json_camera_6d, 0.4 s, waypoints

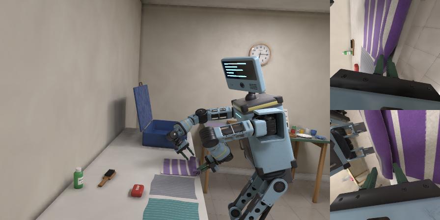R 188 349 1764, 65 76 6, -76 63 16, 45. L 234 406 1585, -84 52 14, 54 84 9, 9. Base. Camera 662, 6 -99 -16
{"right": {"position": [0.188, 0.349, 1.764], "rotation": [-0.085, 0.153, -0.985, -0.757, 0.633, 0.164], "gripper": 0.045}, "left": {"position": [0.234, 0.406, 1.585], "rotation": [0.069, -0.152, 0.986, 0.536, 0.839, 0.092], "gripper": 0.009}, "base": [0.000, 0.000, 0.000]}

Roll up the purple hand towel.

{"right": {"position": [0.172, 0.331, 1.763], "rotation": [-0.084, 0.151, -0.985, -0.897, 0.418, 0.141], "gripper": 0.045}, "left": {"position": [0.234, 0.406, 1.585], "rotation": [0.069, -0.152, 0.986, 0.535, 0.839, 0.093], "gripper": 0.000}, "base": [0.000, 0.000, 0.000]}
